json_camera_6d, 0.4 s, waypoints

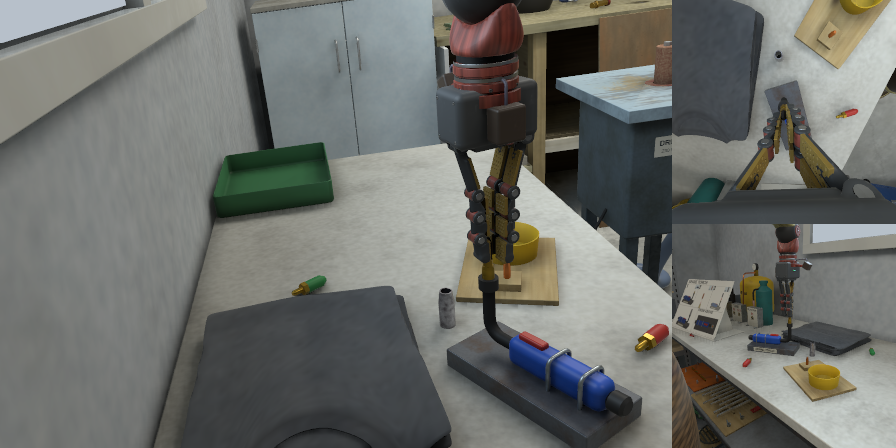R 172 21 701, 12 91 40, 94 -24 25, 7. Camera 1264, -12 -91 -40
{"arm": {"position": [0.172, 0.021, 0.701], "rotation": [-0.320, -0.346, 0.882, 0.939, -0.236, 0.249], "gripper": 0.007}}

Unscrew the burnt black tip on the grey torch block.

{"arm": {"position": [0.176, 0.018, 0.703], "rotation": [-0.942, -0.022, 0.335, 0.313, -0.416, 0.854], "gripper": 0.000}}
